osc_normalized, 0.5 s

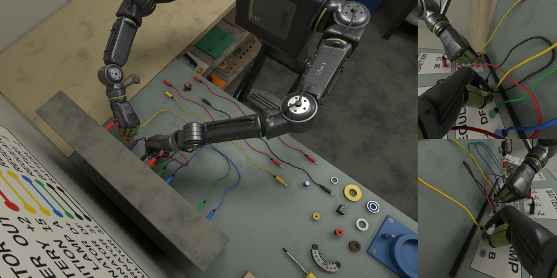R 678 -185 83, 61 1 -79, 0 100 1, 0, tips 15 37 124, 17 58 126, 7 45 63, -11 43 56, -22 42 51. L 675 -37 84, 63 1 -78, -3 100 0, 1, tips 15 -35 125, 16 -57 126, 7 -45 65, -10 -42 58, -21 -41 53. Base. Camera 732 302 922, -26 -27 -93, -64 77 -5

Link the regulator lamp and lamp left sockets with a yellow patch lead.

[0.049, -0.003, -0.002, 0.002, 0.015, 0.003, 1.00, 0.000, 0.000, 0.000, 0.000, 0.000, 0.000, 0.000, 0.000, 0.000, 0.000, 0.000, 0.000, 0.000, 0.000, 0.000, 0.048, 0.002, 0.003, 0.001, -0.009, -0.001, 1.00, 0.005, -0.023, -0.008, 0.006, 0.023, -0.006, 0.000, 0.000, -0.007, -0.005, -0.005, -0.011, -0.004, -0.004, -0.012, -0.002, 0.000, 0.000]
